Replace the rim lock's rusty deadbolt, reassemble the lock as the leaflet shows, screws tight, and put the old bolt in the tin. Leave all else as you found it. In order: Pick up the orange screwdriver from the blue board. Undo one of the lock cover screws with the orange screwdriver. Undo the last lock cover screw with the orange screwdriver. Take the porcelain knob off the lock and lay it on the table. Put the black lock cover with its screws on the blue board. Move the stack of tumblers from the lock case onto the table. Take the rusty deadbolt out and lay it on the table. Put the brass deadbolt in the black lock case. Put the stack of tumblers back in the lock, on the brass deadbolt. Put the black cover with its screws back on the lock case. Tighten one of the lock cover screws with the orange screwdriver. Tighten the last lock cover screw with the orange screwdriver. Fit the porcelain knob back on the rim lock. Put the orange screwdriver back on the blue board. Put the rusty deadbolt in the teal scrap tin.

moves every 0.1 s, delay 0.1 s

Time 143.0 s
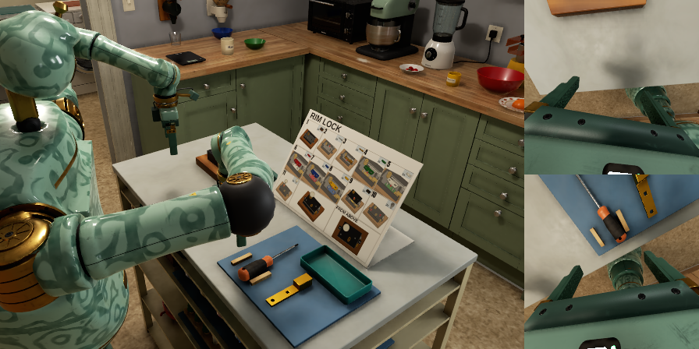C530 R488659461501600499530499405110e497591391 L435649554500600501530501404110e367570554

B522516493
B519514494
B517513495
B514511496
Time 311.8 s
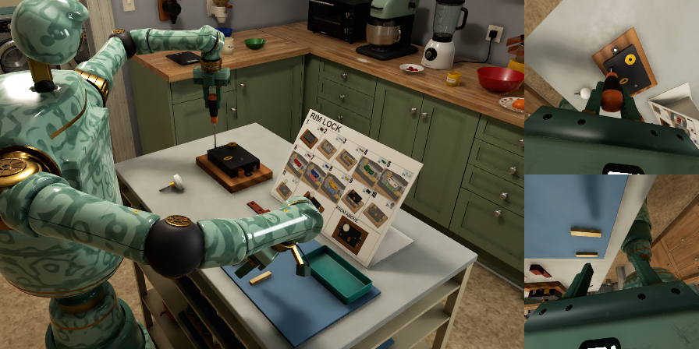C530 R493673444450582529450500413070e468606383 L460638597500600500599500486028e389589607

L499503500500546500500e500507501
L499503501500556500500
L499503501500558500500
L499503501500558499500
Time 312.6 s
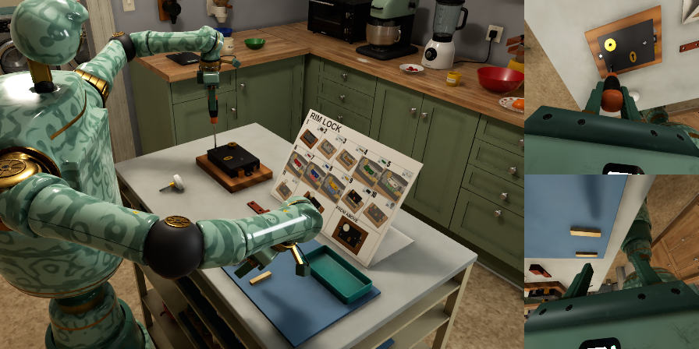C530 R493673444450582529450500413070e468607383 L460638597500600500489500401028e389591608

L499503501500558499500
L500503501500559500500
L500503500500559500500
L500503500500559500500e500506502
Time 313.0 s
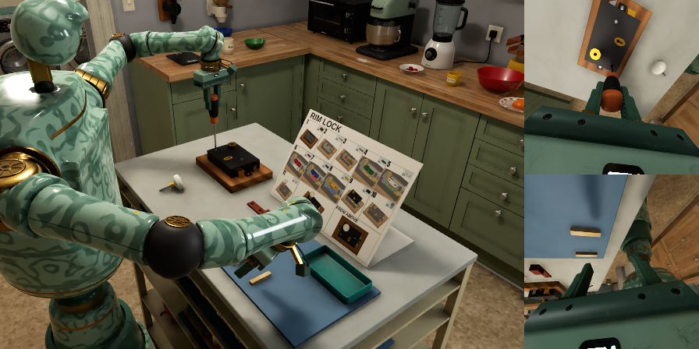C530 R493673444450582529450500413070e468607383 L460638597500600500416500445028e389592608

L500503500500558499500
L499503500500558499500
L499503500500559500500
L500503500500559500500
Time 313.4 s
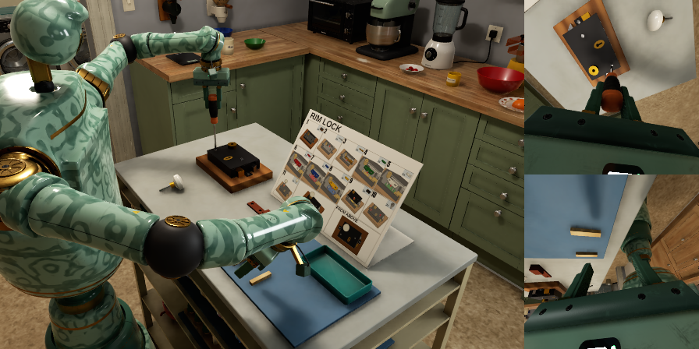C530 R492673444450582529450500413070e468607383 L460638597501600500404500529028e389593608

L500503500500559500500
L499503500499558500500
L499503500499559500500
L499503500500559500500
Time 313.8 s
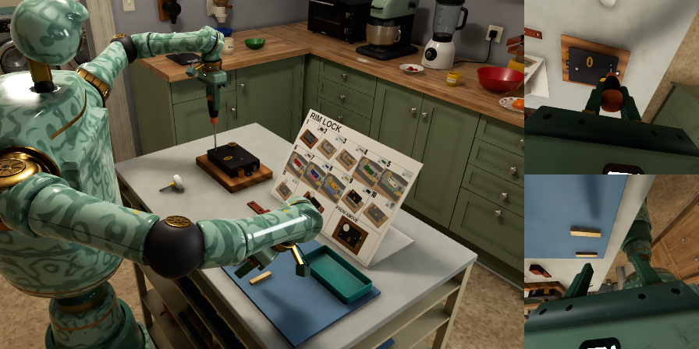C530 R493673444450582529450500413070e468607383 L460638597500600500461500592028e389593608

L499504500500555500500
L499503500500534500500
L499503501500512500500
hold
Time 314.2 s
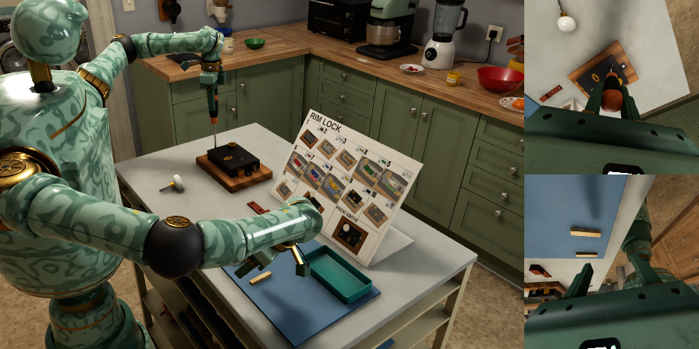C530 R493673444450582529450500413070e468607383 L460638597501600500522500598028e389593608

hold
L499500500500497501500
L499497500500490501500
L499497500500472501500e501501501
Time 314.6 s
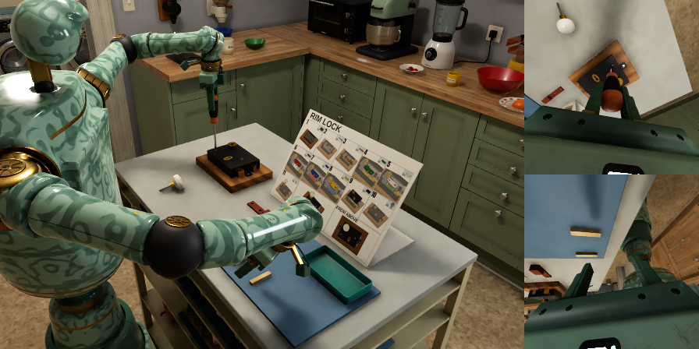C530 R493673444450582529450500413070e468607383 L460638597500600500518500598028e389593608

L499498500500453500500
L499499500500445500500
L500499500500444501500
L500500500500443501500
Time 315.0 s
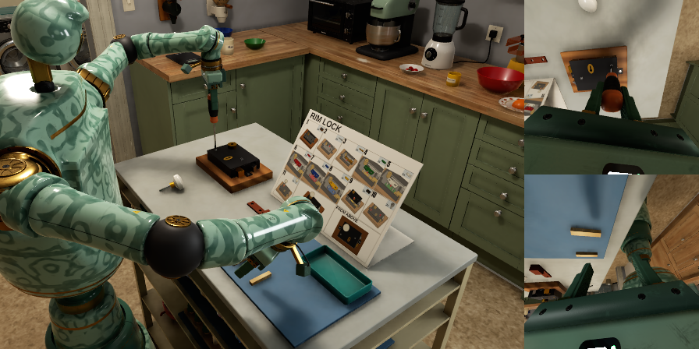C530 R493673444450582529450500413070e468607383 L460637597500600500450500587028e389593608

L499500500501443501500
L499499500501444501500
L499499500500444500500e500502501
L499499500500444500500
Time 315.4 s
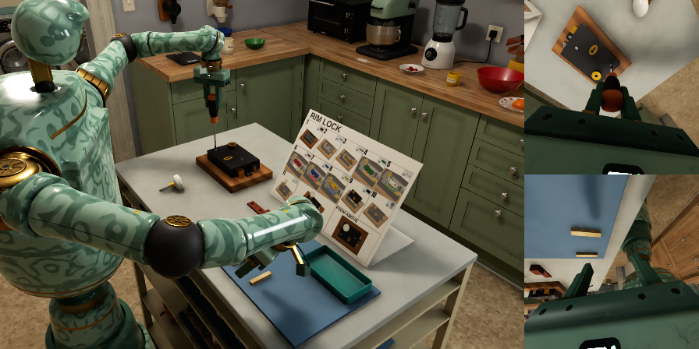C530 R493673444450582529450500413070e468606383 L460637597500600500402500518028e389592608

L499500501500444501500
L499499500500444501500
L499499499500444500500
L499499499500443500500
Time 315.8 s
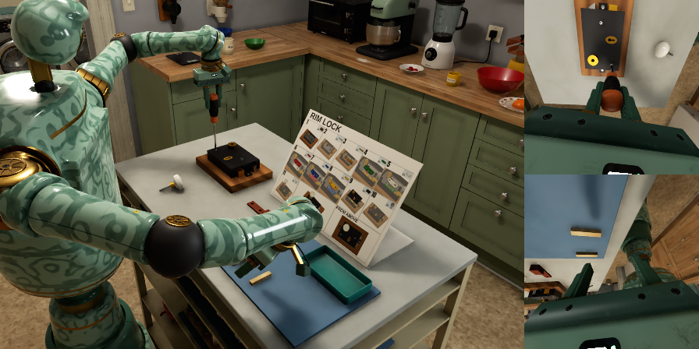C530 R493673444450582529450500413070e468607383 L460638597500600500422500438028e389592608

L499500500500443501500
L499500500500444501500e501500500
L499499499500444501500
L499499499500443500500
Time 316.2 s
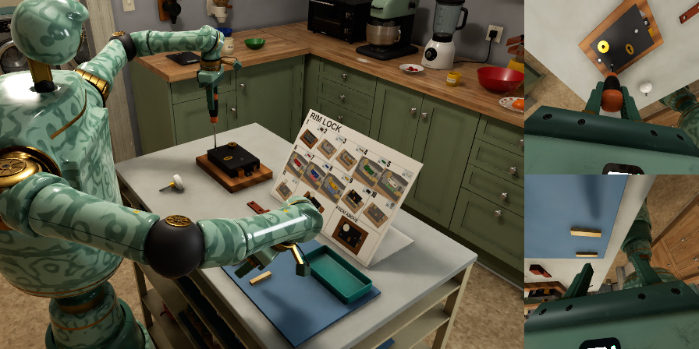C530 R493673444450582529450500413070e468607383 L460638597500600500496500400028e389591608

L500499499501443500500
L500500499500444501500e500498500
L500499500500443500500
L500499500500444500500
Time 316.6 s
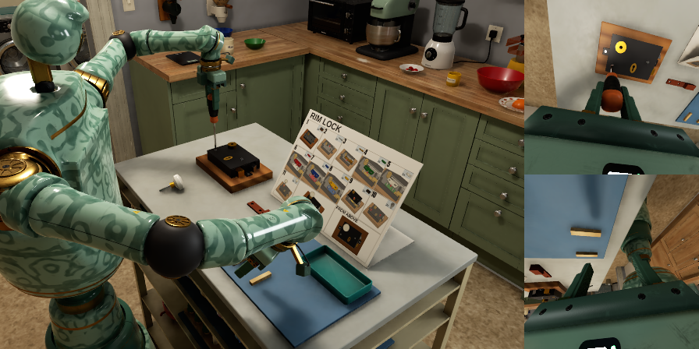C530 R493673444450582529450500413070e468607383 L460638597500600500574500432028e389590607

L500500499500448500500
L499502499500467500500
L499504500500493500500
L499504501500523500500
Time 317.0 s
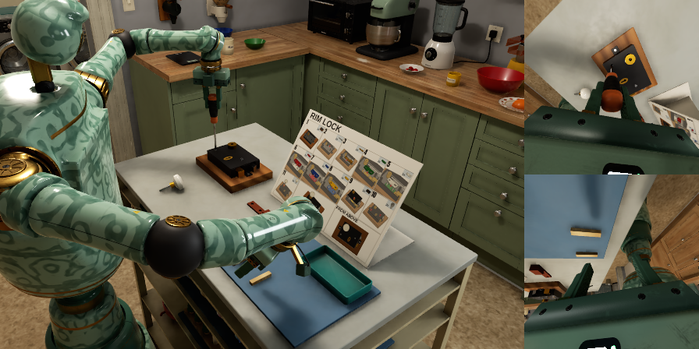C530 R493673444450582529450500413070e468607383 L460638597500600500599500486028e388589607

L499503501500546500500
L499503501500556500500
L499503501500558500500e501507501
L499503501500558500500
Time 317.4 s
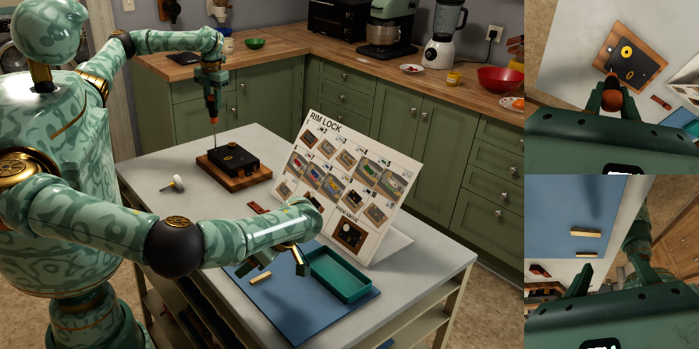C530 R493673444450582529450500413070e468607383 L460638597500600500569500428028e389590608

L499503501500559500500
L500503501500559500500
L500503501500559500500
L500503501500558499500
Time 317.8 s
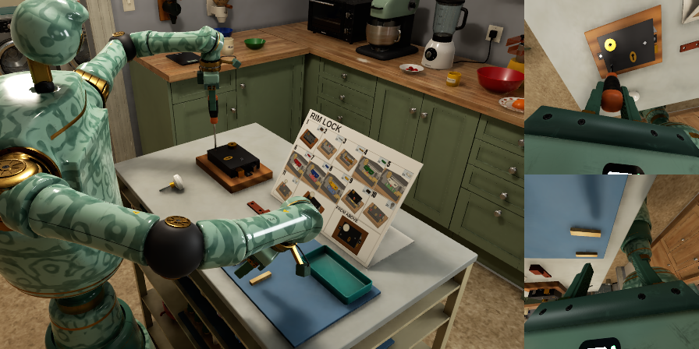C530 R492673444450582529450500413070e468607383 L460638597500600500489500401028e389591608

L499503501500558499500
L500503501500559499500
L500503500500559500500
L500503500500559500500
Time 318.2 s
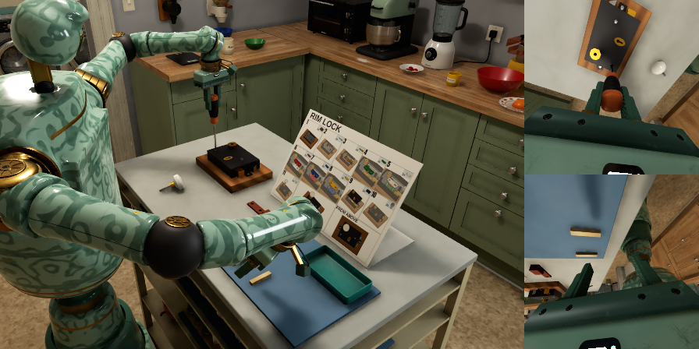C530 R492673444450582529450500413070e468607383 L460638597500600500417500445028e389591608

L500503500500559500500e500506502
L499503500500558499500
L499503500499558499500
L500503500499559500500
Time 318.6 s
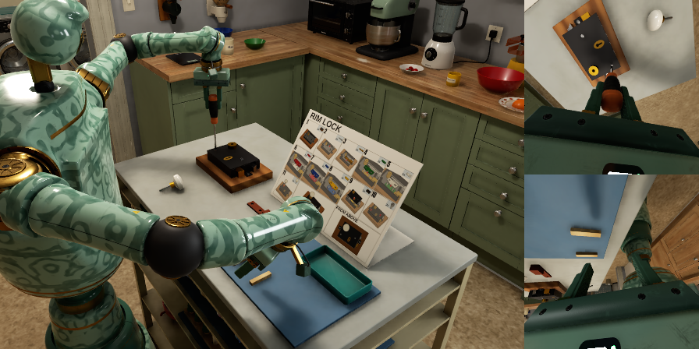C530 R493673444450582529450500413070e468607383 L460638597500600500404500528028e389593608

L500503500500559500500
L499503499500558500500
L499503499500558500500
L499503500499559500500
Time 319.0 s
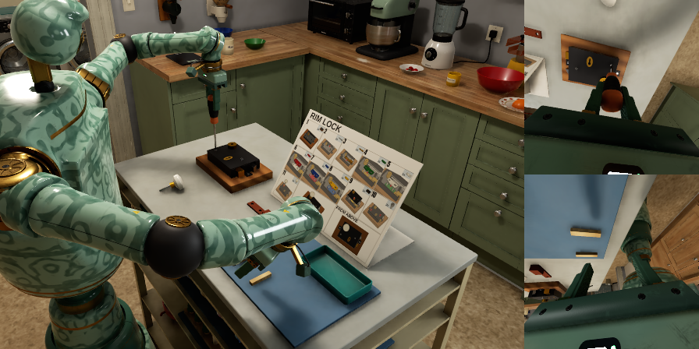C530 R493673444450582529450500413070e468607383 L460638597500600501461500592028e389593608

L499503500499555500500
L499503500500535500500
hold
hold
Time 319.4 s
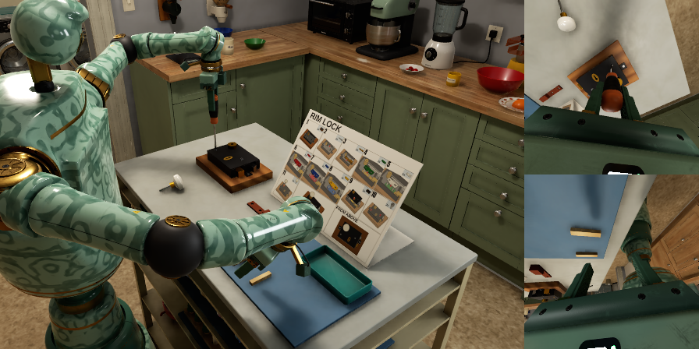C530 R493673444450582529450500413070e468607383 L460638597501600500522500598028e389593608

hold
L499500500500497501500
L499497500500490501500
L499496501500471501500
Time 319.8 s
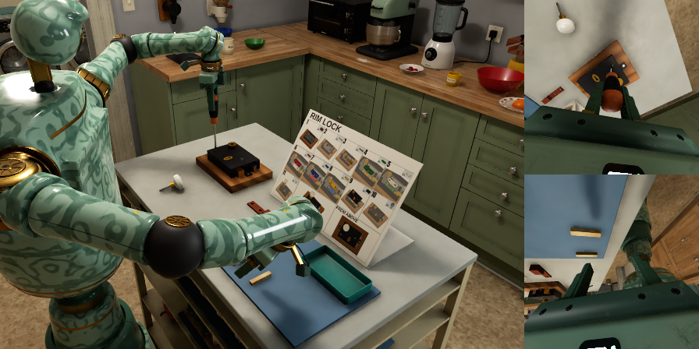C530 R493673444450582529450500413070e468607383 L460638597500600500518500598028e389593608

L499498501500453501500e501501501
L499500500500445500500
L499500500500444500500
L500499500500444501500
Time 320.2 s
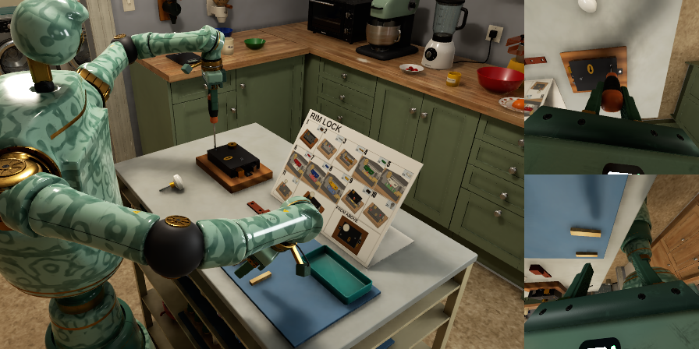C530 R493673444450582529450500413070e468607383 L460638597500600500450500587028e389593608

L500499500500443501500
L499499500501443500500
L499499500501444500500
L499500500500444501500
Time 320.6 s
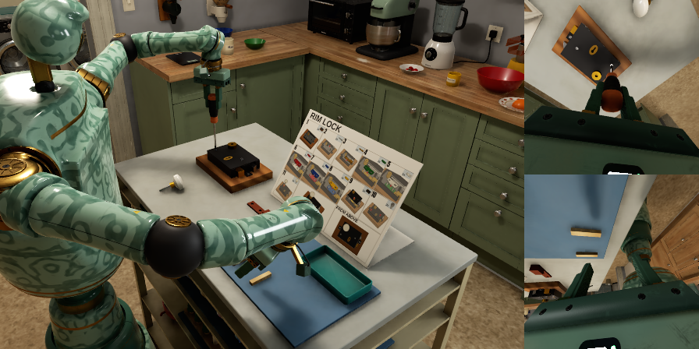C530 R493673444450582529450500413070e468607383 L460638597500600500402500518028e389592608

L499499500500444501500e500502501
L499499500500444500500
L499500500500444500500
L499499499500444501500
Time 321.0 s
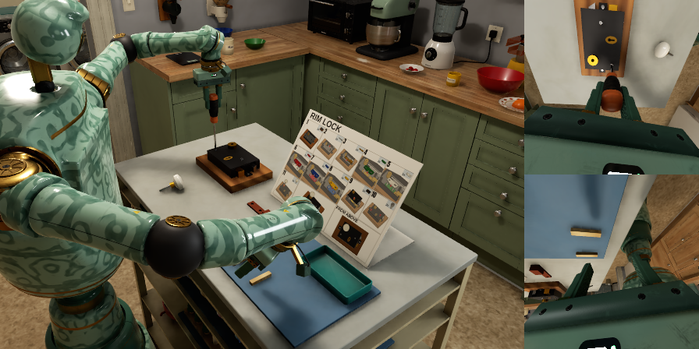C530 R493673444450582529450500413070e468607383 L460638597500600500422500437028e389592608

L499499499500443501500
L500499499500443500500
L500499499500444500500
L499499500500444501500
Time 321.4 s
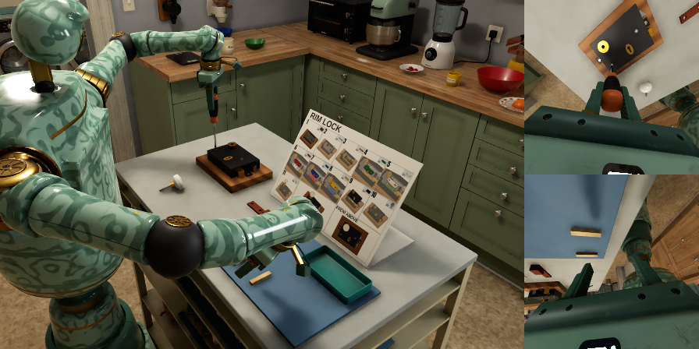C530 R493673444450582529450500413070e468607383 L460638597500600500497500400028e389591608

L499500500500444501500e500499500
L500500499500443500500
L500500499500444500500
L500499499501444500500
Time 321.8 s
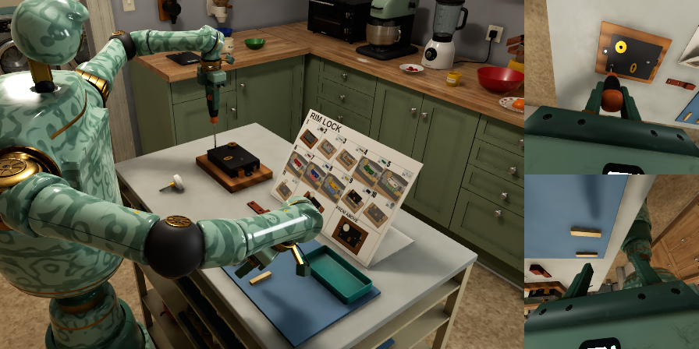C530 R493673444450582529450500413070e468607383 L460638597500600500574500433028e389589607

L500499500501448500500e500499500
L499502500500468500500
L499505500499493500500
L499504501500522500500
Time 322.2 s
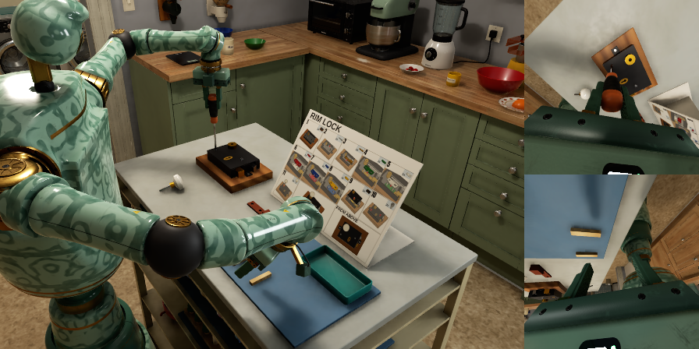C530 R493673444450582529450500413070e468606383 L460638597500600500599500486028e388590607

L499503500500546500500
L499503501500556500500
L499503501500558500500
L499503501500559500500
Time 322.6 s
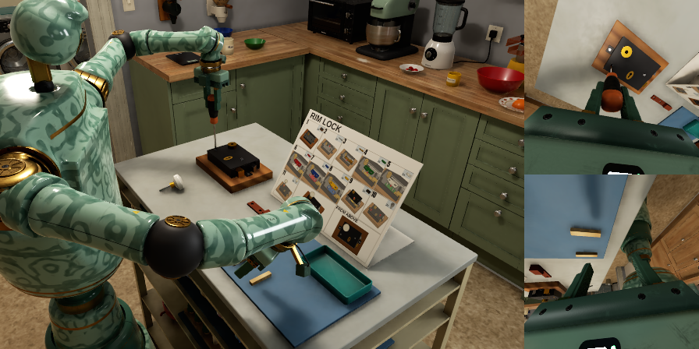C530 R493673444450582529450500413070e468607383 L460638597500600500569500428028e388590608

L499503501500559500500
L500503501500558500500
L500503501500558500500e501506501
L499503501500558499500
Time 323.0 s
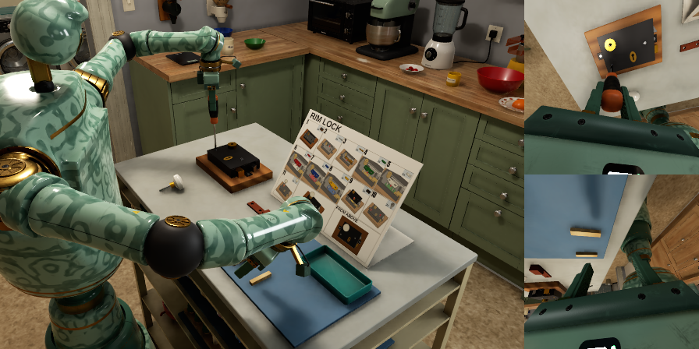C530 R493673444450582529450500413070e468607383 L460638597500600500489500401028e389591608

L499503501500558499500
L500503500500558499500
L500503500500559500500
L500503500500559500500
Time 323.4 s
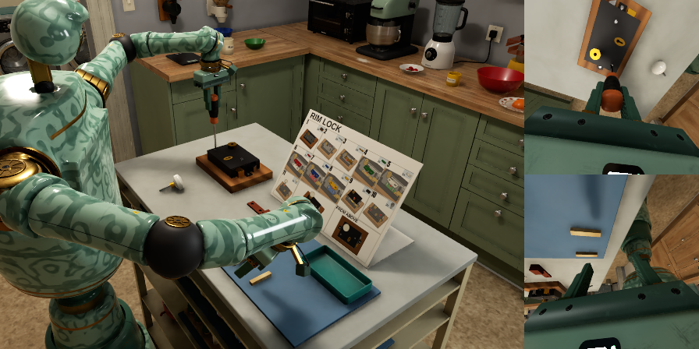C530 R492673444451582529450500413070e468607383 L460638597500600500417500445028e389592608

L500503500500558500500
L500503500500558499500
L499503500500559499500
L500503500500559500500
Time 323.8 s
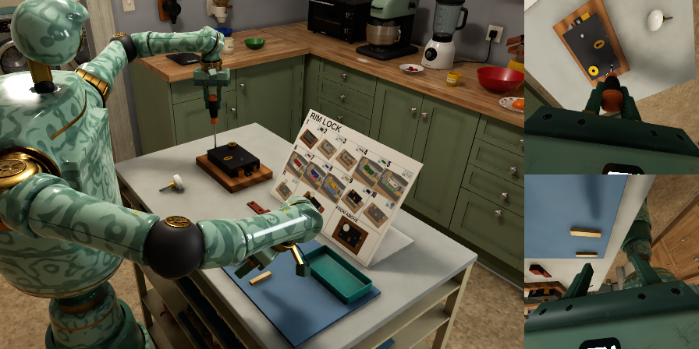C530 R492673444450582529450500413070e468607383 L460638597500600500404500529028e389592608

L500503500500558500500
L499503499500559500500
L499503499500559500500
L499503500499559500500
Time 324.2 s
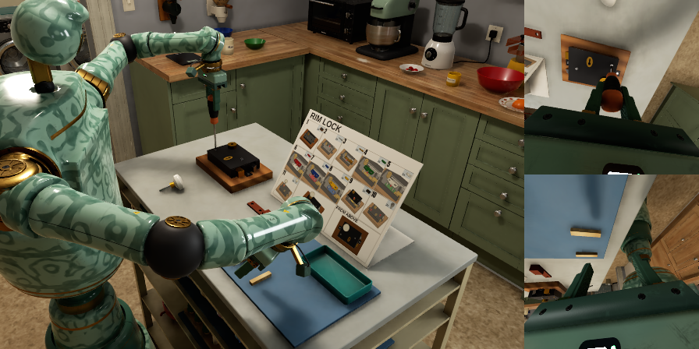C530 R493673444450582529450500413070e468607383 L460638597500600501461500592028e389592608

L499503500499555500500e501505501
L499503500500534500500
L499503500500512500500
hold
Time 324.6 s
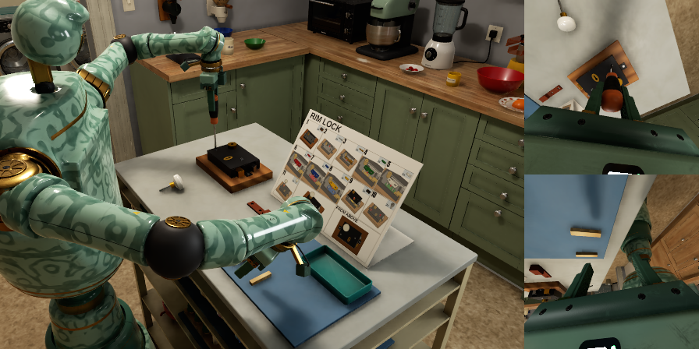C530 R493673444450582529450500413070e468607383 L460638597501600500522500598028e389593608

hold
L499500500500497501500
L499497500500490501500
L499496500500471501500
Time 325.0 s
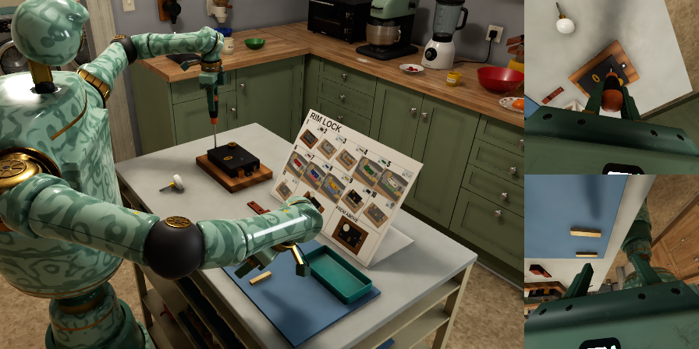C530 R493673444450582529450500413070e468607382 L460638597500600500518500598028e389593608

L499498500500452501500
L499500500500445500500
L500500501500444500500e499501501
L500499501500443501500
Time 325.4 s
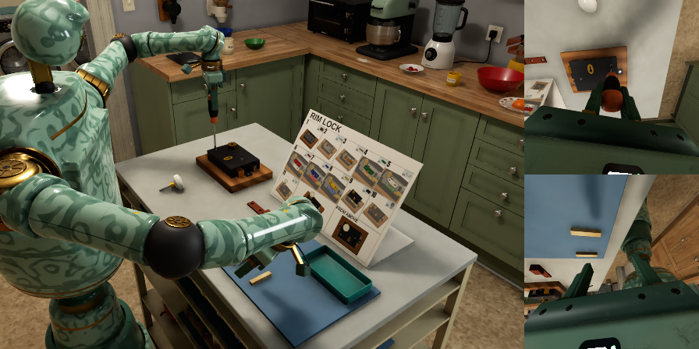C530 R493673444450582529450500413070e468607383 L460638597500600500450500587028e389593608

L499499500500443501500
L499499499501444500500
L499499500501444500500
L499499500500444501500e500502501
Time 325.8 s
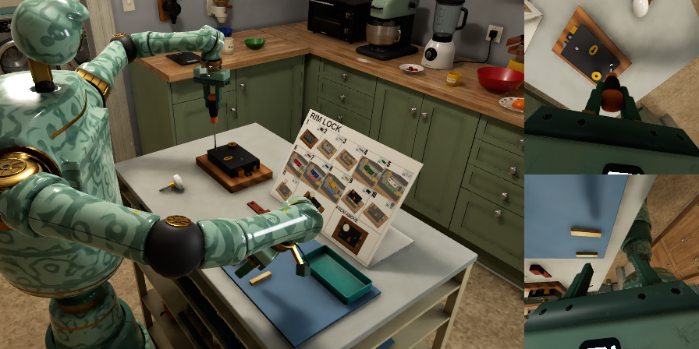C530 R493673444450582529450500413070e468607383 L460638597500600500402500519028e389592608

L499499500500443501500
L499500500500443501500
L499499500500444500500
L499499499500444500500
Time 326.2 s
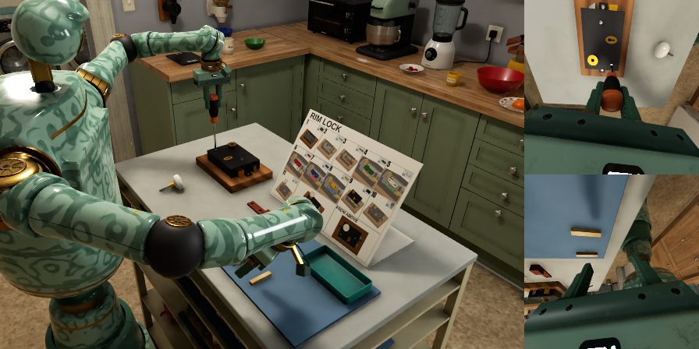C530 R493673444450582529450500413070e468607383 L460638597500600500422500437028e389592608

L499500499500444500500
L500500500500443501500
L500499500500443501500
L499499499500444500500e500500500
